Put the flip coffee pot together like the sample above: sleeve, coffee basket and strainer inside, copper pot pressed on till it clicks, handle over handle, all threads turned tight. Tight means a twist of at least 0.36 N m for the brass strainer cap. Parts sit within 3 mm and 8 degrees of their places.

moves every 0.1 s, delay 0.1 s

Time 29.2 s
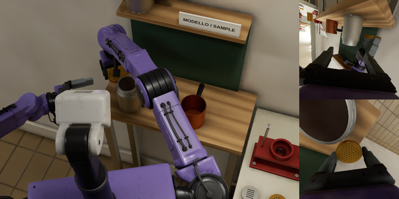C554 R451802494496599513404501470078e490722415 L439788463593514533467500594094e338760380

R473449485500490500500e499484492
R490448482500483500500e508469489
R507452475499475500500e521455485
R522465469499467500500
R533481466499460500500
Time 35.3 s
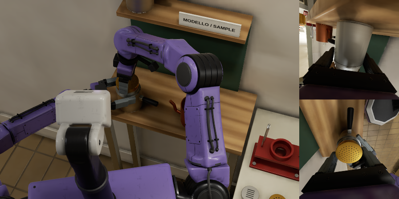C554 R464789473487599504475501403078e516700409 L466800473593514533467500594085e359770397

hold
hold
R500500500500500500511
hold
hold
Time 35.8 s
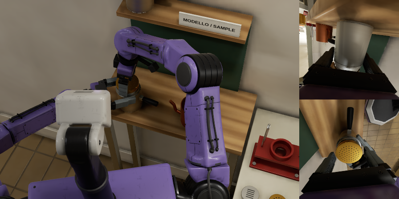C554 R464790473487599504475500403089e516701409 L466800473593514533467500594085e359770397

hold
R500500500500500499500
R501500500498500493500
R502499499497497487500
R501500500498479487500
R500501500500459492500
R500502500500443497500
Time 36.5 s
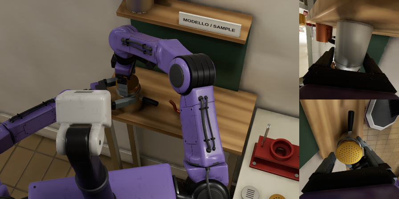C554 R464790473497600501480500402089e511702410 L466800473593514533467500594085e359770397

R501502500500437499500
R501501500500435500500
R500500500501434500500
R500500500500434500500
R500499500500434500500
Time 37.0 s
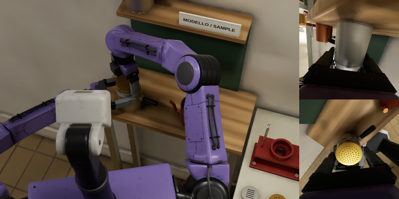C554 R464791473500600500561500421089e517707414 L466800473593514533467500594085e359770397

R500500500500435500500
R500500500500435501500
R500500500500435501500
R500500500500435500500
R500500500500434500500
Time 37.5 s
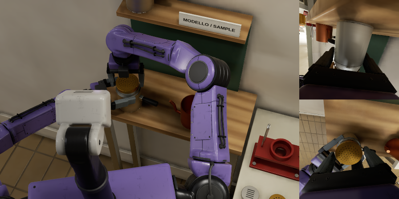C554 R464790473500600500600500503089e523713417 L466800473593514533467500594085e359770397

R500500500500434500500e512520508
R500500500500434500500
R500500500500438500500
R500500500500456500500
R500500500500476500500
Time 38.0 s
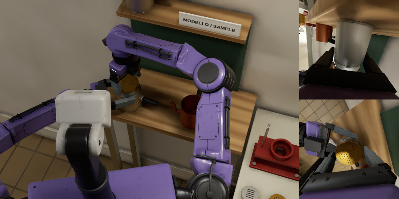C554 R464790473500600500557500582089e528721420 L466800473593514533467500594085e359770397

hold
hold
hold
hold
R500500500500500500484
hold
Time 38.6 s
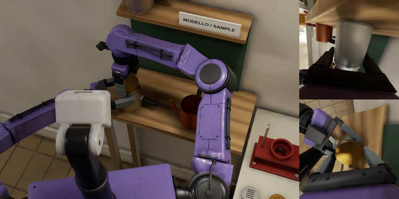C554 R464790473500600500538500592089e529722421 L466800473593514533467500594085e359770397

R500500500
R500501500
R500502500500500500493
R500503500500500500504
R500504500
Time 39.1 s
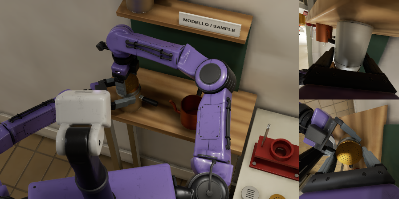C554 R464790473500600500538500592078e529722421 L466800473593514533467500594085e359770397

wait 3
R500503500500507500500
R500503500500520500500
R500503500500538500500
R500503500500554500500
R500503500500564500500
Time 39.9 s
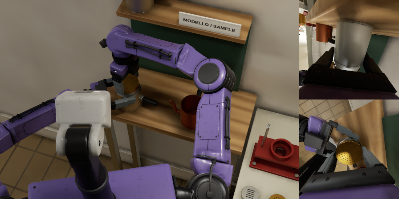C554 R464790472500600500560500580078e528721420 L466800473593514533467500594085e359770397

R500502500500570500500
R500502500500571500500
R500503500500572500500
R500503500500572500500
R500503500500572500500
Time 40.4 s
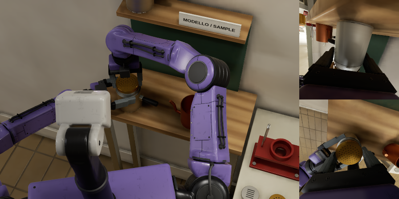C554 R464791472500600500600500495078e523712417 L466800473593514533467500594085e359770397

R501502500500572500500
R501502500500572500500
R501502500500573500500
R501502500500573499500
R501503500500573499500
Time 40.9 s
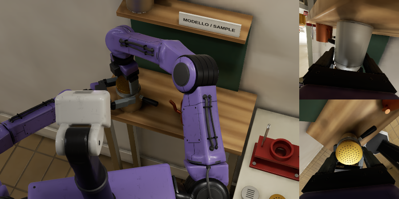C554 R464791472500600500548500412078e514705412 L466800473593514533467500594085e359770397

R501502500500572499500
R501502500500572500500
R501502500500572500500
R501503500500572500500
R501502500500572499500
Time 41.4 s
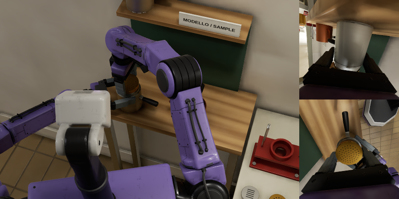C554 R464791473500600500450500413078e504701407 L466800473593514533467500594085e359770397

R501502500500572499500
R501503500500572500500
R501503500500572500500
R501502499500572500500
R500502500500572500500e483502492
